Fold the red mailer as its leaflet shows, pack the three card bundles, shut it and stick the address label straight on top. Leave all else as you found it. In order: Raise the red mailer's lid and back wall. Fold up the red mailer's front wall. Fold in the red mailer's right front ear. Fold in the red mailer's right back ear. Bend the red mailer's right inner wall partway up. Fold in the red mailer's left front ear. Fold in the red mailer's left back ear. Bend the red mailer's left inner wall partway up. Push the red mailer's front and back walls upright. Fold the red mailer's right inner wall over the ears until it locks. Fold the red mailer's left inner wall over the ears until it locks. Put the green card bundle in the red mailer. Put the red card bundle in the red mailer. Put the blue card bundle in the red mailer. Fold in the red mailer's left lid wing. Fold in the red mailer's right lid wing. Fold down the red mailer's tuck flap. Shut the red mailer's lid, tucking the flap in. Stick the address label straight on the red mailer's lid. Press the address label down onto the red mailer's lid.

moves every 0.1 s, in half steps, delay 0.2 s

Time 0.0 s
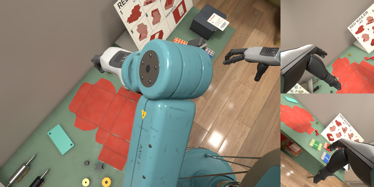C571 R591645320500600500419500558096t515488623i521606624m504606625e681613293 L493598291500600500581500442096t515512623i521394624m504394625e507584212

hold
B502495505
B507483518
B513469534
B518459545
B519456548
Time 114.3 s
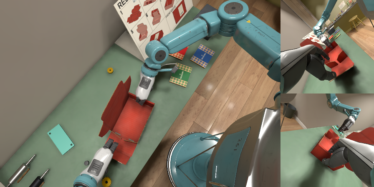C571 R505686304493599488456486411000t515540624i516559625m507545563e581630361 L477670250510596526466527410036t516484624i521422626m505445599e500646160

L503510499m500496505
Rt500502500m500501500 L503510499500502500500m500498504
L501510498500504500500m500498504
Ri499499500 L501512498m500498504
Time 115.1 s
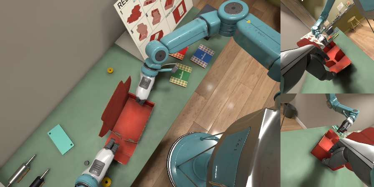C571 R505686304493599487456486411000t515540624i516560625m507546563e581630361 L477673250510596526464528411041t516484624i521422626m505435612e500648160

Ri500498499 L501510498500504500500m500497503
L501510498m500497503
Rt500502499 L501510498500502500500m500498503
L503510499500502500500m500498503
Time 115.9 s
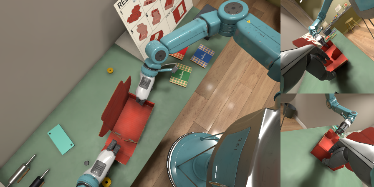C571 R505686304493599488456486411000t515540623i516559625m507545563e581630361 L478677249511596525460528412044t516484624i521422626m505429619e501649161

Lm500497503
L500500500m500496503
R500504500t501500500m499498512
R503516499501500498500t501505499i501493498m499498510 L503510505
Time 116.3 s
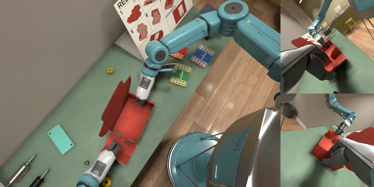C571 R505686304493599488456486411000t515540623i516559625m507545563e581630361 L478678249511596525460528413046t516484624i521422626m504425624e501650161

R507528498499500496500t501510497i502488496m499499506 L503520509
R507532498t501513495i502486495m500502500 L505528512
R507530498502498494500i502486495m500501499 L504528514
Rm500501499 L508524521496500501500
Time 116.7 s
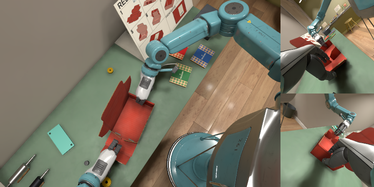C571 R505686304492599487456485412000t515541623i516558625m507543566e581630361 L479680250512596525459528413047t516485624i521422626m504422626e501650162

Rm500500499 L511518531492500504500
L511510531492500506500
L511502526490500505500
L510496522481500509500
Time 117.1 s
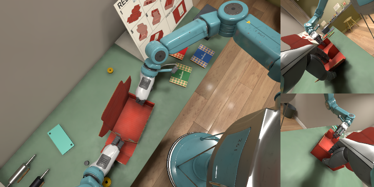C571 R505686304493599487456485411000t515541623i516557624m507545563e581630361 L480685253511597523459526412047t516485624i521422626m504422626e502652165

L507492517471500512500t500499500e474470529
L505490516466500514500t500497500
L505490516465500516500t500496500
L507488517468500515500t500495500
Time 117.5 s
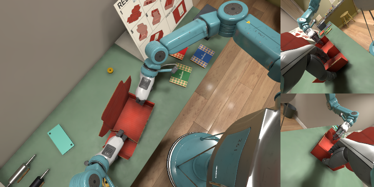C571 R505686304493599488456486411000t515541623i516557624m507546563e581630361 L482685258504600509458510410049t516486624i521422626m504422626e498649170

L507488517470500514500t500494500
L507486519477500512500t500494499
L507482519487500507500
L506476521503500499500t500496499
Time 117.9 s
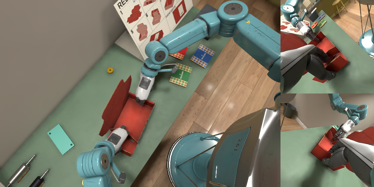C571 R505686304493599488456486411000t515541623i516557624m507545562e581630361 L483683260493599485458483411047t515484625i521422626m504422626e494643180

L508472521518500491500t500499499
L509472524528500486500t499501500
L509476524533500483500t499503500
L511480524535500484500t499504500
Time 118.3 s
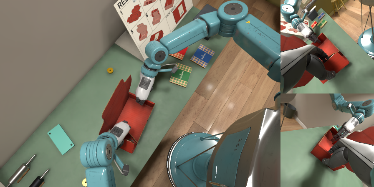C571 R505686304493599488456486411000t515541623i516557624m507545562e581630361 L485678264493599485459483410045t516482624i521422626m504422626e493641184

L511482524535500484500
L509486526535500484500t499501501
L506488521534500486500t500498501
L499472502526494498500t500495501
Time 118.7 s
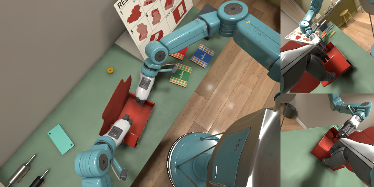C571 R505686304493599488456486411000t515541623i516557624m507545562e581630361 L488673269503600506458507409049t515486624i521422626m504422626e495646180

L490454480517490507500t500492501
L477452455503490509500t501494500
L466466443496494505500t501499500e494468454
L475482461495498503500t501502499
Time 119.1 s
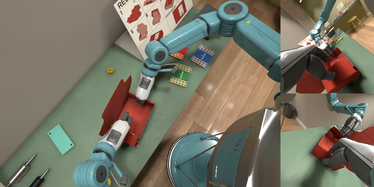C571 R505686304493599487456486411000t515541623i516557624m507545562e581630361 L488666271506596529462529412047t515484625i521422626m504422626e497649175

L490496484t501503499
L498500499498500499500
hold
Lt499504500i495496500m500519488
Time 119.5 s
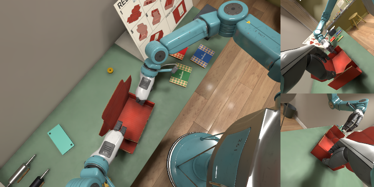C571 R505686304493599488456486411000t515541623i516557624m507545562e581630361 L484661263503596527463526411045t515483625i521422626m504422626e496645168

Lt499510500i495491500m502535456
Lt499515500i495486500m502531455
Lt500516500i498485500
Lt501516500i499486500
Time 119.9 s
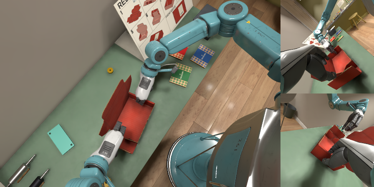C571 R505686304493599488456486411000t515541623i516557624m507545562e581630361 L484661263503596526464526410041t515487624i518419626m504443611e496645168

Lt501514499i500489499m500501494
Lt500510498i500492498m500500495
Li500495498
hold
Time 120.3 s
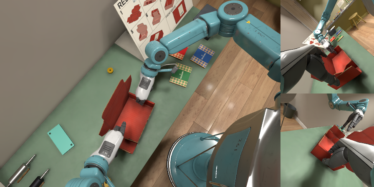C571 R505686304493599488456486411000t515541623i516557624m507545562e581630361 L484661263503596526464526410064t516507624i515400625m506457578e496645168

hold
hold
L497502495t500490501i500503500
L495504490t500484502i500509500
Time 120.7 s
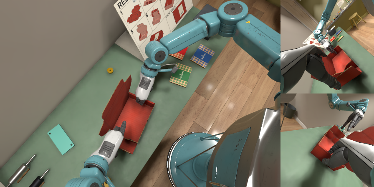C571 R505686304493599488456486411000t515541623i516557624m507545562e581630361 L484661263503596526464526410069t515512623i516399625m506457574e496645168

L493504487498500499500t500483501i500510500
L495502488t500486501
L495502488499500497500t500488500i500507499
L495504488t500488500i500510500
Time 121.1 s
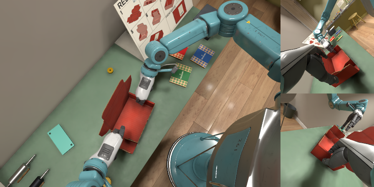C571 R505686304493599488456486411000t515541623i516557624m507545562e581630361 L483662261503597526464525410048t515497624i516409626m506457574e497645167

L493504487498502499500t500490500i500511500
L495504488498502499500t500490500i500512500
L495502488t500491500i500512500
L495502488498500499500t500500499i500503500
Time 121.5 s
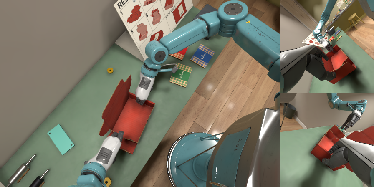C571 R505686304493599488456486411000t515541623i516557624m507545562e581630361 L482662258504597525463525410030t515484625i516420626m506457574e497645165

L493502487496500499500t500494499i500508499m500500498
L493502487t500499500i499503500m500499500
L495504488t500498500i500505499
L495504488499502497500t501492499i501509498m500500498
